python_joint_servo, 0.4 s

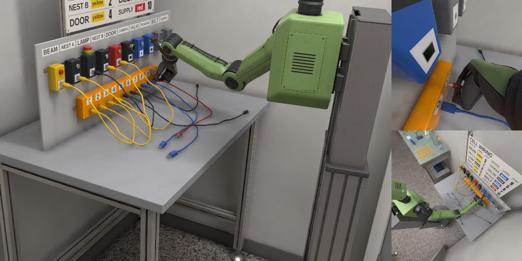R joints 37 30 71 -89 101, 619 -483 73, 49 11 -87, -23 -94 -24, 1, tips 16 36 105, 18 58 107, 6 45 62, -10 43 55. Torso joints 713. Base. Camera 42 1294 676, 20 -89 -40, -97 -24 6
arm.servo_j([0.640, 0.529, 1.242, -1.548, 1.766])
arm.gripper.move(0.001)
arm.move_thumb(0.016, 0.036, 0.105)
arm.move_index(0.018, 0.058, 0.107)
arm.move_middle(0.006, 0.045, 0.062)
arm.move_ring(-0.010, 0.043, 0.055)
torso.move(0.713)
base.move(0.000, 0.000, 0.000)

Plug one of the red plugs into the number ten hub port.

arm.servo_j([0.639, 0.530, 1.245, -1.546, 1.765])
arm.gripper.move(0.000)
arm.move_thumb(0.020, 0.053, 0.096)
arm.move_index(0.022, 0.041, 0.096)
arm.move_middle(0.006, 0.044, 0.063)
